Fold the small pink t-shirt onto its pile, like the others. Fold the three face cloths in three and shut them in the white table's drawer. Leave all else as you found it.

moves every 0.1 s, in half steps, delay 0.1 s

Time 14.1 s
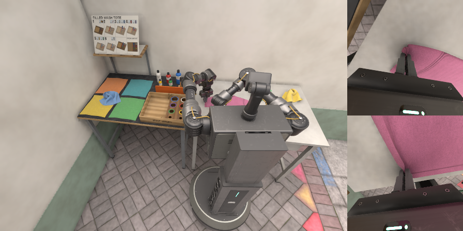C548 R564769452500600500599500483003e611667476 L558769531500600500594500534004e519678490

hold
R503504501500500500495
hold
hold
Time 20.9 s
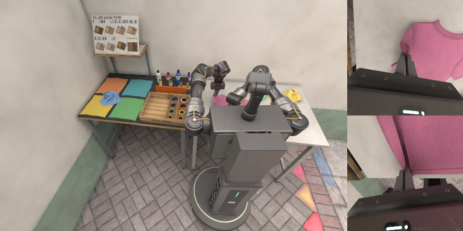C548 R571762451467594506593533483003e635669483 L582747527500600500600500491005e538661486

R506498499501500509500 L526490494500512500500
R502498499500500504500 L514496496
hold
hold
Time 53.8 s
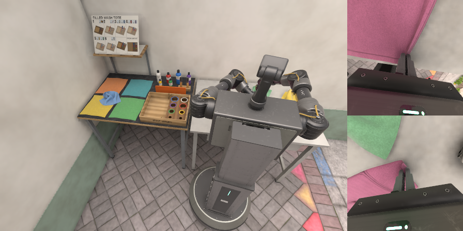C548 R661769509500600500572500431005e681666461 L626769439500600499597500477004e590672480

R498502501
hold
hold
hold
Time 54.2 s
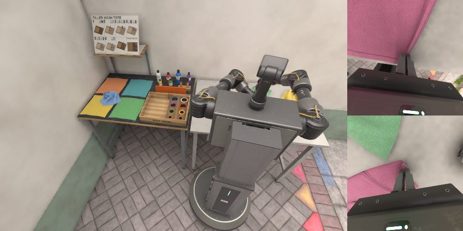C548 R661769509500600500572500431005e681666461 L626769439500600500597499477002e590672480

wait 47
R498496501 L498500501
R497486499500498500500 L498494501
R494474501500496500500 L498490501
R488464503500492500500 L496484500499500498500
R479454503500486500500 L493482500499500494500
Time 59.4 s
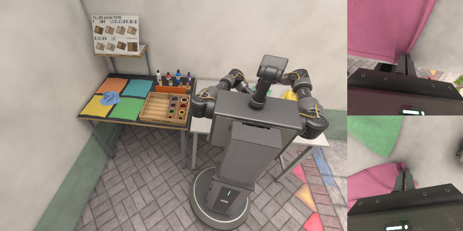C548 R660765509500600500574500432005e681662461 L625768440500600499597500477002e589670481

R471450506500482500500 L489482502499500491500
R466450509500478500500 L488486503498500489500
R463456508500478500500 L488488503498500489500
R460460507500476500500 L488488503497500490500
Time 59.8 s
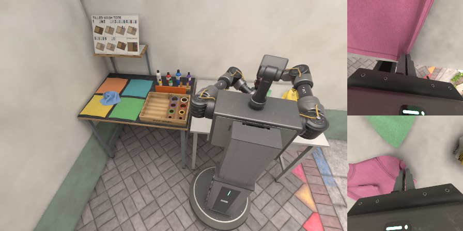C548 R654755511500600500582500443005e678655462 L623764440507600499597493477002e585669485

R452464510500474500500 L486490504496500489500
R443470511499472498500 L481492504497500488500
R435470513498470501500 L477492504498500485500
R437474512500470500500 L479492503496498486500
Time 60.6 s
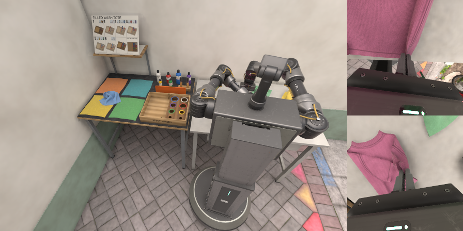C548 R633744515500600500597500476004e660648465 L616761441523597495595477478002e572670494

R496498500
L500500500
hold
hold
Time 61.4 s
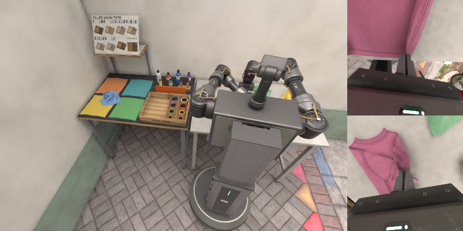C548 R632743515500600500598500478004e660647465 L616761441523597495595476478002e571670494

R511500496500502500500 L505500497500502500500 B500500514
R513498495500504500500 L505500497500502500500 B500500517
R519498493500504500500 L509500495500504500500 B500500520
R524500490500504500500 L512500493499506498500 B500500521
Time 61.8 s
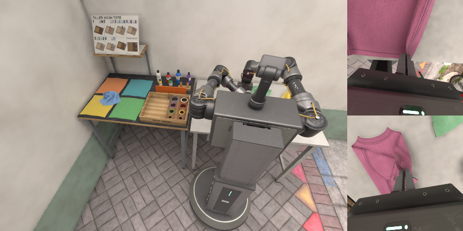C548 R628743516500600500598500481004e659647468 L614761442523597496595476481002e567670493

R531500489500506500500 L516500492499506498500 B500500521
R535500488500508500500 L516500492500506500500 B500500520
R537500487500508500500 L518500491500508500500 B500500519
R537500487500506500500 L518500491500508500500 B500500517
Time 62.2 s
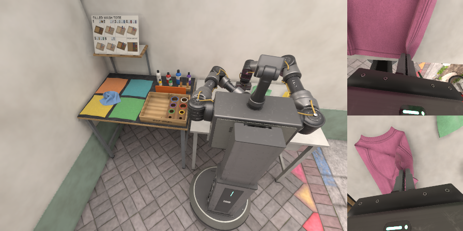C548 R627743517500600500598500482004e661646472 L614761443524597496595476482002e562671491

R534500487500506500500 L515500491500506500500 B500500513
R529500490500506500500 L512498493500506500500 B500500509
R525500492500506500500 L510498494500506500500 B500500505
R521500492498504501500 L511500496
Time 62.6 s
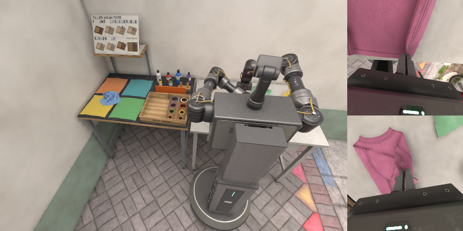C548 R629743516500600500598500480004e664645473 L614761442523597495595476480002e561671489

R518500494498504501500 L510500497502502499500
R513500495 L507500496502502499500
L503500498500502500500
hold
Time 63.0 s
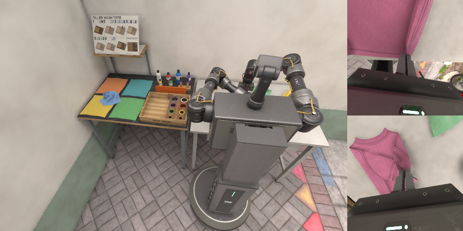C548 R631743515500600500598500479004e667645473 L616761442523597495595476479002e563671488

R500498500
hold
hold
hold
R491502501500496500500 L497500499
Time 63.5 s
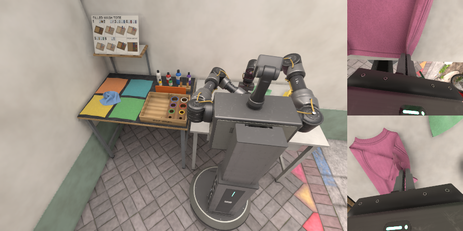C548 R632743515500600500598500479004e667645473 L616761442523597495595476479002e563671488

R481506504499492498500 L494502501500500496500
R466510506501486497500 L489502502499500494500
R456514508501482497500 L486502504499500491500
R448518510500478496500 L483504503498500489500
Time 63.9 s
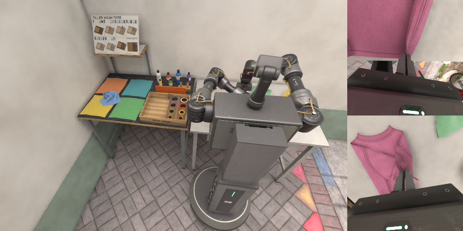C548 R626745516501600500599499487004e661647474 L614761442527596495594473478002e559672490

R446522511501476495500 L481506504498498489500
R446522511501476495500 L483506503499500491500
R452524510500478496500 L486506504500500493500
R458526509501480495500e445536502 L489506502499500494500
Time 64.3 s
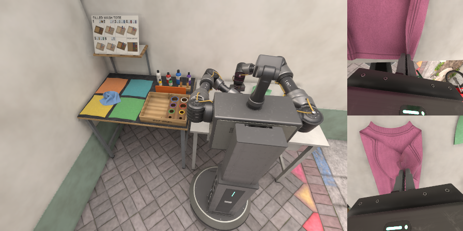C548 R615750518505600500600495504004e646651475 L611762443533594495592467479002e552676492

R463532508501480495500e449548500 L491508501
R465540507500480493500e443550499 L489508502498500497500
R466542506500480493500e442548493 L489508502
R468542505502482492500e443552494 L489508502500500496500
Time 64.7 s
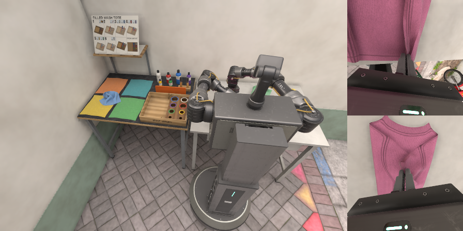C548 R607758520509600501598491519004e635661475 L609764443535593493591464480002e547679493

R473538505502484492500e448552487 L492508502
R479532503501488495500e456542489 L496508500
R488520503501492497500e472528491 L498504501
R495510503e485514498
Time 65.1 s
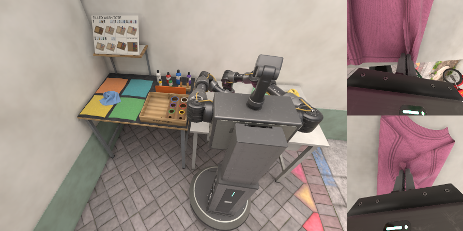C548 R603764521513599503595487527004e626670473 L607766444536593494591463479002e544681493

L500500500
R500500500
L500498500499500498500
L500500500
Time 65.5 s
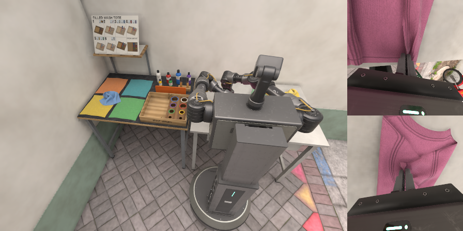C548 R602765521513599503595487528004e625670473 L607765444537593493591463480002e544681494

hold
hold
L497500499
L494500501
L489500502
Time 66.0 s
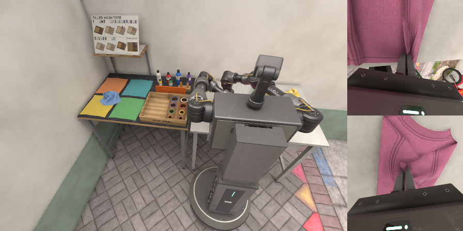C548 R602765521513599503595487528004e625670473 L607766444537593493590462480002e543681494

L488500503
L488500503
L489500502
hold
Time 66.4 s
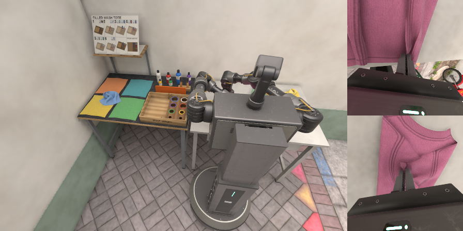C548 R602765521513599503595487528004e625670473 L605766444537593493590462480002e540682494

hold
hold
R497500499498500501504 L498498501500500504510
R495498499499500503513 L496498500502500508514
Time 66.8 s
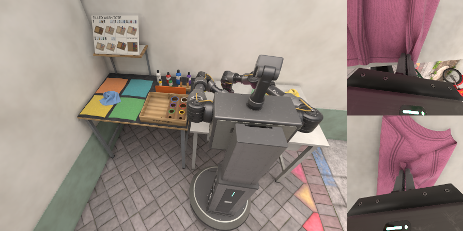C548 R602765521513599503595487528004e625670473 L604766444537593493591463480002e541681494

R493498497500500507500 L494496501503500512500
R493496497499500510525 L491496501503500517518
R489498497499498510500 L489496502505500520500
R486498497498498508536 L486498504505500520512
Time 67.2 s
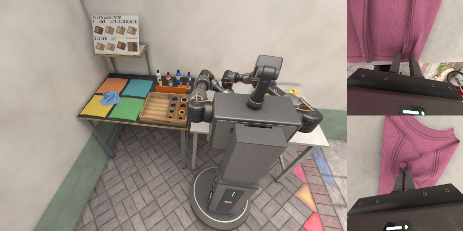C548 R601764520508600502596492528011e629669474 L602765444527596495594472479028e549675493

R485498495498500508500 L484498505503500521500
R485496495498500508513 L484498505503500521506
R489498497498500508500 L488498503503500517500
R495498499500500507500 L491498501503500512500
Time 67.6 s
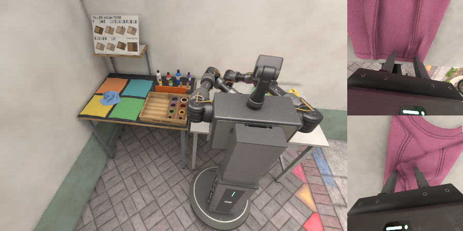C548 R598764519502600501596498529046e631669474 L599765445513599498597487478046e557671491

hold
hold
R497500499 L500500500501500502500
hold
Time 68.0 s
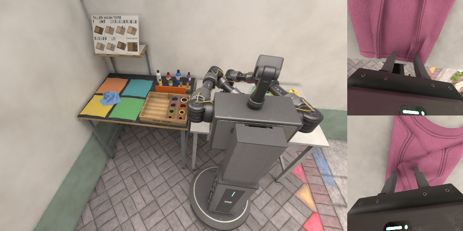C548 R598764519500600501596500528046e632669474 L599764445509600499597491478046e559670490

hold
R502488496500502500500 L500490500
R502476496 L497478499500498500500
R503468493500504500500 L497470499500496500500
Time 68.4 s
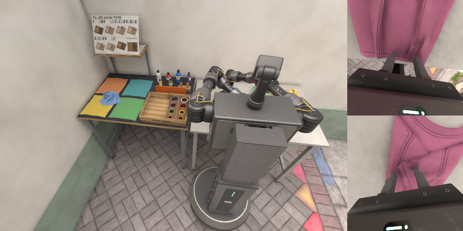C548 R597762519500600501596500528046e633667475 L598763446508600499597492478046e559668490

R506466490498508501500 L497466499499492498500e498464501
R510470482498514501500 L494474501499488498500e493472504
R520476474501520502500 L489480504499480498500
R528480460500528504500 L478486506497470499500
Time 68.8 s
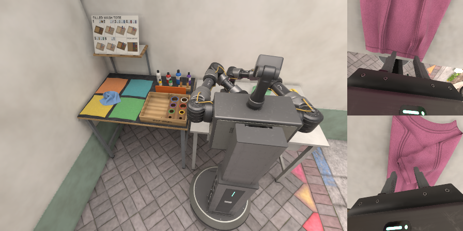C548 R599756516500600500598500521046e641662476 L597757446509600499598491485046e558663491

R536480448500538507500 L468486510496462498500
R542480438501548509500 L460486510495454496500
R546482428501556509500e608488489 L455488511495448496500
R546484421499560510500 L453490512493444497500
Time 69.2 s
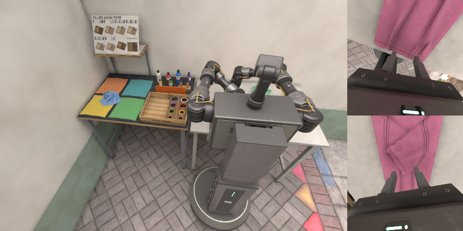C548 R607752505495600502599505491046e662661475 L590754448512599499598488515046e549661494

R544486418496562509500 L454492513493444497500
R540490418494564510500e586508476 L458492511493444497500
R533492419494564510500 L462494511493446497500
R523494421493560509500 L472496507493450497500
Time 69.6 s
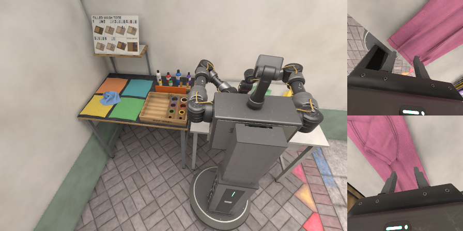C548 R616749489489599505585512449046e680661471 L581753450515599500584487553046e539660497

R510498427495556508500e531500489 L480498505496456498500e484500505
R499504433494552506500e508488498 L489500502496462498500e501494502
R492508432493552504500e493496504 L495504499497466499500
R487514428493554504500e484512508 L498510497497466499500
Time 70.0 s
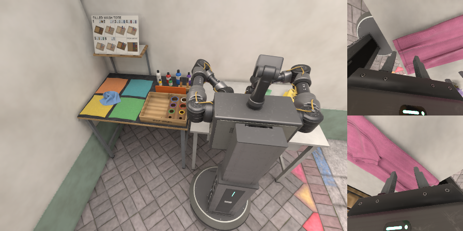C548 R618749474486599507558514419046e684661469 L578752451516599502563488577046e537659497

R484520426494556506500 L499514494497466499500
R483526424494556506500e462524511 L499518494496468498500
R484526426496554505500e446504518 L499518494499470498500
R485528428495552503500e437510519 L496520493499472498500
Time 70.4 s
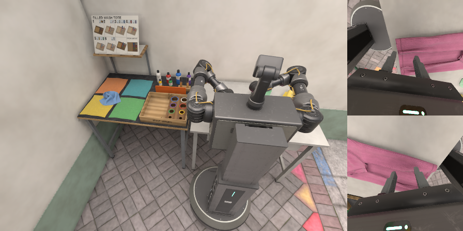C548 R614753459485599509522512403046e676665472 L578755450517599504543489590046e540662496

R485528432493550504500e439522515 L498520492499474498500
R486526441494544506500e443528511 L499518494499478498500
R490522452498536504500 L500516496499482498500
R493518465499526503500 L500512496499486498500
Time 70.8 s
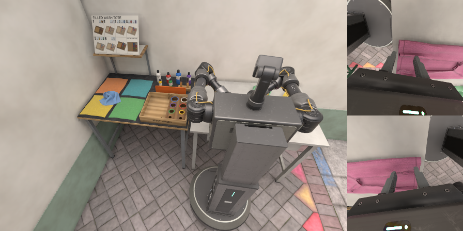C548 R611759445485598511488509401046e664669475 L577759449517598506526490596046e543666496

R493512476498516501500e464504505 L498508497500490500500
R496506489498508501500e480496502 L499504498500496500500
Re494494501
hold
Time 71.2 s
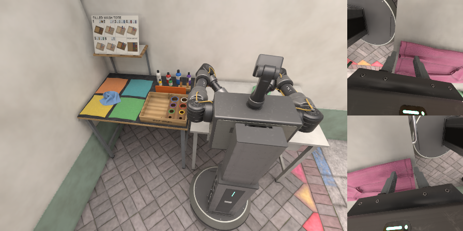C548 R610761441486598511477508403046e659670475 L577761448517598507521490597046e544668495

hold
R500502500 L500502500
R499506498 L500506500
R499512498 L498512501
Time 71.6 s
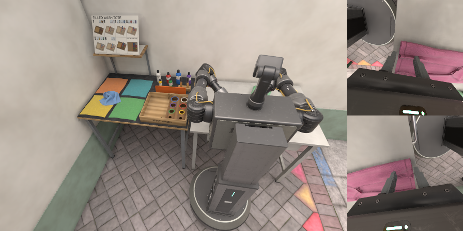C548 R610761441486598511478508403046e659670475 L577761448517598507521490597046e544668495

R497516499 L498516501500500500497
R497520499 L497518499
R498520497 L497520499
R498518497 L500518500
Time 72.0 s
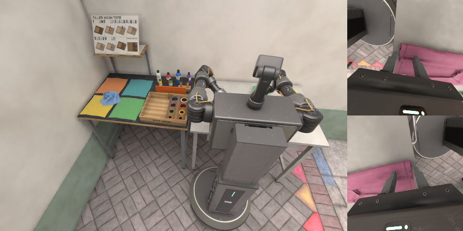C548 R610765441486598511478508403046e659675475 L577765448517598507521490597043e542672495

R499516498 L500516500
R500514500 L500512500
R500510500 L500512500
R500508500 L500508500
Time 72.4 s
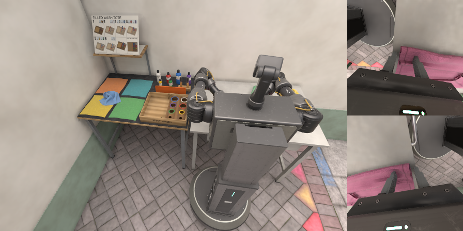C548 R610768441486598511478508403046e660678474 L577768448517598507521490597043e541676495

R500506500 L500506500
R500504500500500500497
hold
hold
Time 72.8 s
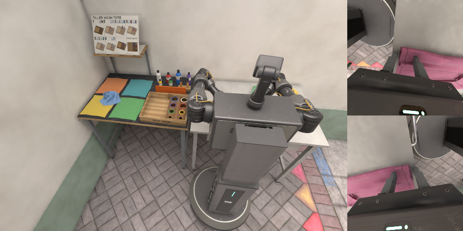C548 R610769441486598511478508403046e660678474 L577768448517598506521490597043e541676495

hold
hold
hold
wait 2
R499502503500500500495 L499504503500500500496
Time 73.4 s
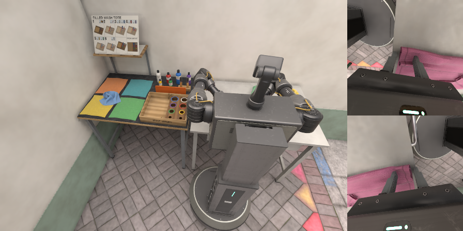C548 R610769441486598511478508403043e660678474 L577768448517598506521490597043e541676495

R500502504500500500490 L500504504500500500490
R501502509 L501504506
R501502506500500500495 L502504508500500500494
R502502508 L502504508
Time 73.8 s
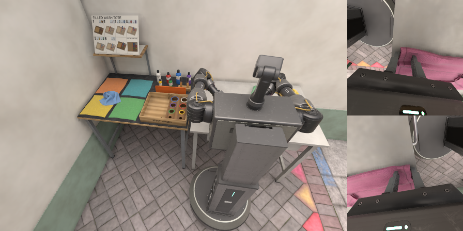C548 R610769442486598511478508403028e661678474 L577768449517598506521490597027e539676495

R501502506500500500494 L500504507500500500495
R501502506 L501504509
R501502506498500501494 L501504506500500500494
R502502508 L501504509
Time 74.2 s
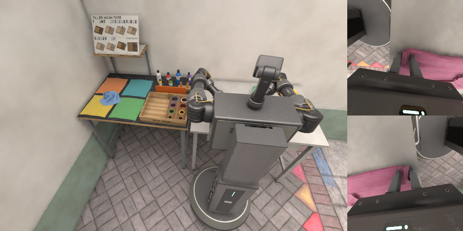C548 R610768443486598511478508403016e663678474 L577768450517598507521490597017e538676496

R502504508500500500495 L501504506500500500495
R501504506 L502504508
R501504506499500498496 L501504506498500501496
R502504508 L501504509
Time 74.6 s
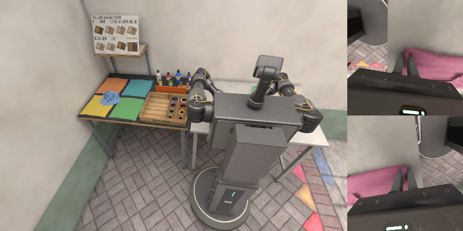C548 R610768444486598511478508403008e664678474 L577768452517598507521490597008e537675496

R502504508
L500504504
hold
hold
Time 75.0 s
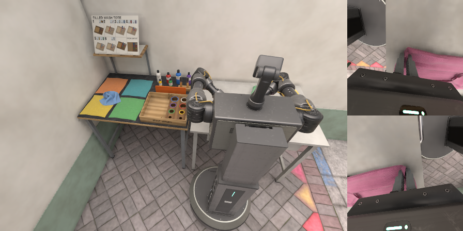C548 R611768445486598511478508403007e665677473 L577768452517598506521490597008e536675496

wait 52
R501494502 L500496504
R500486504 L500486504
R501476509500500500495 L502476508
R504468514 L504468511
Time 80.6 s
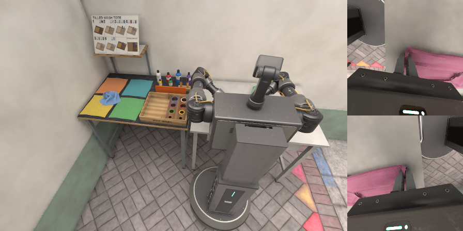C548 R611767446486598511478507403006e665674474 L577766453517598506521490597007e536672497

R505460520498500501500 L505462520
R505458527 L506458526498500501500
R506456534 L506456534496500500500e470442509
R506456538497500499500 L508456537e467444503
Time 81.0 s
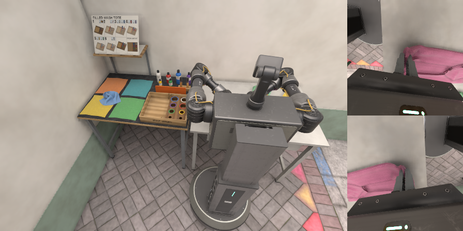C548 R612758450486598510478507403003e670665474 L579758458516598505521491597007e532662498

R509458542496498500500 L509458542497500499500e466454502
R510460543 L509458542496500500500e465462500
R511462545497500502500 L509460546
R509464546 L510466548496500500500
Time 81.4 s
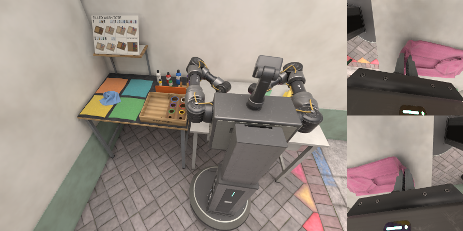C548 R614749459485599508478504402003e678656471 L580749466516599503521494598007e525653498

R510464552496500500500e525462487 L510466552496500500500
R511464557 L512464556496500500500
R513464560496498500500 L513464560496500500500
R514468562494498501500 L514468562496500500500
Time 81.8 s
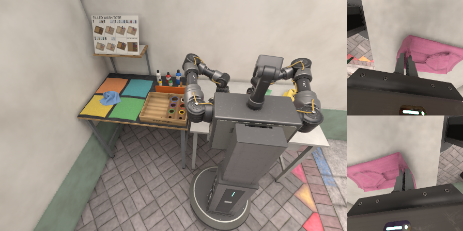C548 R616742470485599505478501402003e683649469 L583742477516599500521497598007e519647497

R515472563 L515470563496500500500
R513476565496500500500 L515476563496500500500
R511480566496500500500 L513482565497500502500e508484498
R512490563496500500500 L512490563497500502500e515488498
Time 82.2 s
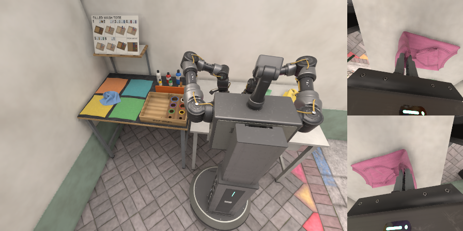C548 R618736484484599500479497402003e684646468 L586736491516599496521501598007e518644497

R514500562 L514498562496500500500
R514508562497500502500 L514506562496498500500
R512516563496500500500e480508510 L514516562496498500500
R513524565496498500500e470512513 L513524565
